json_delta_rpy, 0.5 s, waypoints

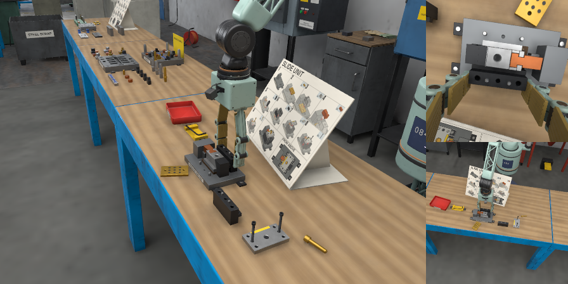R 861 -145 62, 0 0 -100, 0 -100 0, 95. Camera 1316 643 580, -40 -79 -47, -90 44 1

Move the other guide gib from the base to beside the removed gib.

{"arm": {"position": {"x": 0.1, "y": -0.1, "z": 0.4}, "rotation": {"roll": -0.4, "pitch": 0.0, "yaw": -0.1}, "grip": 0.49}}
